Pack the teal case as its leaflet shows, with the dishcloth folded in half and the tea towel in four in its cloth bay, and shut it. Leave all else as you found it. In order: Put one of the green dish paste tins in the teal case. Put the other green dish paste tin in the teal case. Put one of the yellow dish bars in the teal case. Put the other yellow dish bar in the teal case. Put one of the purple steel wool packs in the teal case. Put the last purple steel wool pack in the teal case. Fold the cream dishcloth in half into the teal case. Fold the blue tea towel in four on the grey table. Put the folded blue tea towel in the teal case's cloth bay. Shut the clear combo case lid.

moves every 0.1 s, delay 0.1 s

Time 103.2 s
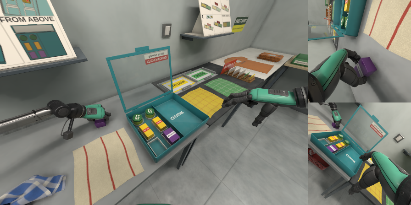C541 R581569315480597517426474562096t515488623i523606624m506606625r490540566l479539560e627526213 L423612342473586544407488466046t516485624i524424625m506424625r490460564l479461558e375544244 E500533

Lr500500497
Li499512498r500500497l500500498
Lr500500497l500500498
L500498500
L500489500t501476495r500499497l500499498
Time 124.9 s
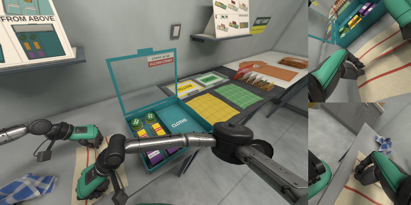C541 R451617265499600500411499454000t516532624i524546624m508546625r490541557l478542551e555570286 L431616305501600500411501454000t515464626i525451625m509449626r490460560l479461554e371537228 E500533

R501498500t501523493r500502499 L499497500r500499498l500499498
R501487500 L499486500r500499498
R500475500500500500500t501523492 L500475501m496512494l500499499
R500468500m497490494 L501468500r499499499l500499499
R501466500 L501465500
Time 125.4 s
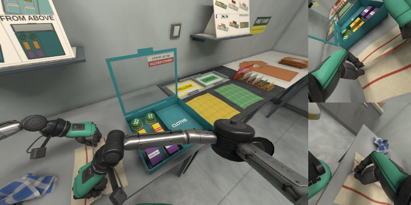C541 R452610265499600500411499454000t516533625i524547625m508547625r490543556l478542551e555568287 L431610305501600500411501454000t514464626i525451625m505449626r490459557l479460552e371535226 E500533

R502464501500499499500 L501464500500499500500r500499499l500499499
R503461502500498499500 L501461501r500498499
R504458503 L502458501500498500500
R505458504500498500500 L502458500499498500500
R505459503500498500500e497479507 L502459500499498500500
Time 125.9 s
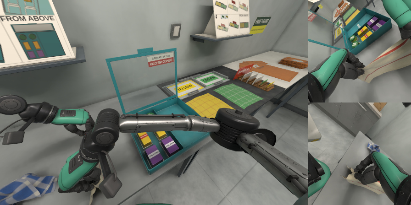C541 R453590266500600500412500452000t515534624i524547625m507547625r490543556l478542551e554560291 L431589305500600501412501452000t515462625i525452625m503452625r490457556l478458551e371531222 E500533

R504465503500498499500 L502464501500498500500
R502473502500498499500 L501473501500498500500
R501484502 L501484500
R501493501 L501493500
hold
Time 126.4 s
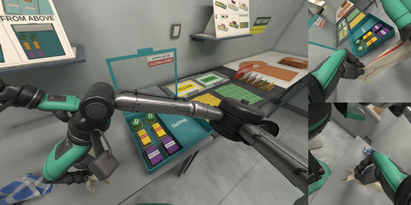C541 R454576267500600500414500450000t515534624i524547625m507547625r490543556l478542551e553552293 L432575305500600500414500450000t515462625i525452625m503452625r490457556l478458551e371529221 E500533

hold
hold
hold
hold
hold
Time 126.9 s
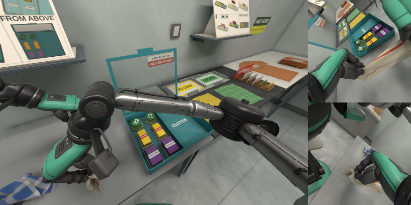C541 R455575267500600500414500450000t515534624i524547625m507547625r490543556l478542551e553552293 L432575305500600500414500450000t515462625i525452625m503452625r490457556l478458551e371529222 E500533

L500501500
hold
hold
hold
hold
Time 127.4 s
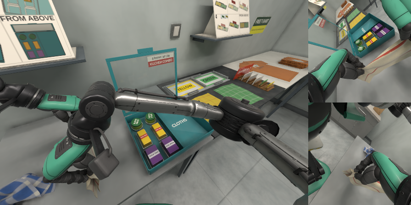C541 R455575267500600500414500450000t515534624i524547625m507547625r490543556l478542551e553552293 L432576305500600500414500450000t515462625i525452625m503452625r490457556l478458551e371529222 E500533

hold
hold
hold
hold
hold
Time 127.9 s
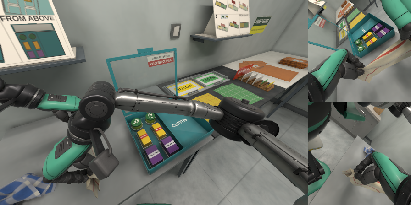C541 R455575267500600500414500450000t515534624i524547625m507547625r490543556l478542551e553552293 L432576305500600500414500450000t515462625i525452625m503452625r490457556l478458551e371529222 E500533

hold
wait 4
R511500506 L511499506
R523500514 L523499513
R534500521 L535500521
R541500525 L542499525
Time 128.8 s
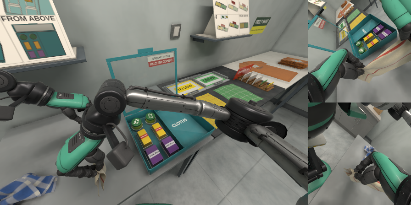C541 R461576271500600500414500450000t515534624i524547625m507547625r490543556l478542551e557552293 L438575309500600500414500450000t515462625i525452625m503452625r490457556l478458551e371532227 E500533

R543500526 L545499526e514521553
R544499526 L545499526
R543499526 L544499526
R544500526 L544500526
R543502527e535498485 L544501526
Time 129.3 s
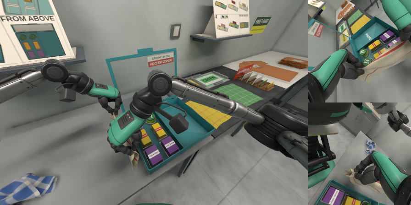C541 R483575284500600500414500450000t515534624i524547625m507547625r490543556l478542551e578555289 L461575323500600499413500450000t515462625i525452625m503452625r490457556l478458551e378543253 E500533

R543504526e533497484 L544504526
R543508526 L543509525
R542513525 L542513524
R542516524 L541516524
R541517524 L541517523e534505526
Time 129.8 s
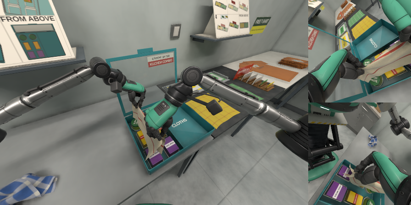C541 R505580298500600500414500450000t515534624i524547624m507547625r490543556l478542551e595555280 L483579336500600499413500450000t515462625i525452625m503452625r490457556l478458551e395549274 E500533

R537516522 L537517521
R532515519 L532515519
R528513516 L527514516
R525512514 L524513515
R523512513 L523512514
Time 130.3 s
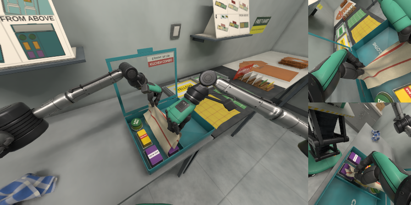C541 R523587308500600500414499450000t515534624i524547624m507547625r490543556l478542551e604556272 L501587346500600499413500450000t515462625i525452625m503452625r490457556l478458551e411551285 E500533

R523512513 L523513514
R523513513 L523513513
R523514513e506497495 L522514513
R520514512 L519514511
R518513510501500499500 L517514510
